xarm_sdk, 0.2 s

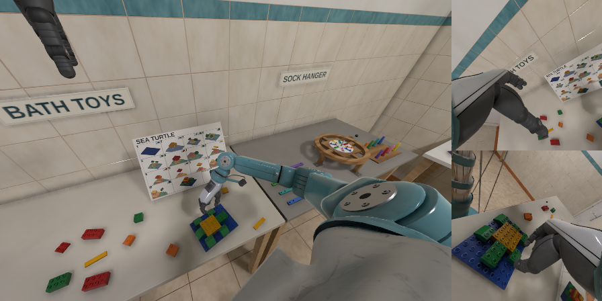R 420 -226 60, 0 0 -100, 1 100 0, 23, tips 15 20 124, 15 73 125, 7 43 73. L 472 -32 598, 0 0 -100, -100 0 0, 96, tips 15 12 123, 21 -106 124, 4 -106 125. Base. Camera 110 -55 635, 61 -50 -62, -63 -77 0
right.set_servo_cartesian([419.7, -225.6, 59.7, -179.9, -0.1, 179.3])
right.set_gripper_position(204)
right.move_thumb(15.4, 20.2, 124.2)
right.move_index(15.3, 73.0, 125.3)
right.move_middle(6.7, 43.4, 73.2)
left.set_servo_cartesian([471.8, -32.1, 598.5, -180.0, -0.1, -90.0])
left.set_gripper_position(850)
left.move_thumb(15.2, 12.0, 123.1)
left.move_index(21.2, -105.7, 124.2)
left.move_middle(4.1, -106.2, 125.3)
base.move(0.0, 0.0, 0.0)

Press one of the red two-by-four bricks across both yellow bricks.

right.set_servo_cartesian([419.9, -225.9, 66.1, -180.0, -0.2, 179.3])
right.set_gripper_position(206)
right.move_thumb(15.5, 19.7, 124.3)
right.move_index(15.3, 72.8, 125.3)
right.move_middle(6.7, 43.5, 73.5)
left.set_servo_cartesian([472.0, -32.0, 598.3, -180.0, -0.1, -90.0])
